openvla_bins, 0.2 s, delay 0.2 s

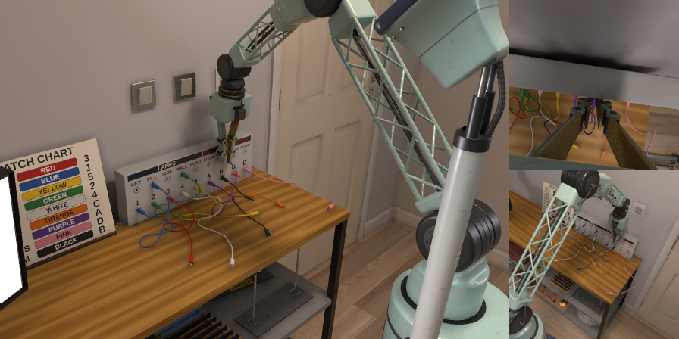R -104 -45 1750, -11 86 50, 71 -28 65, 12. Camera 849, 4 -90 -43

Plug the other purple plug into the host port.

128 127 128 127 128 129 0
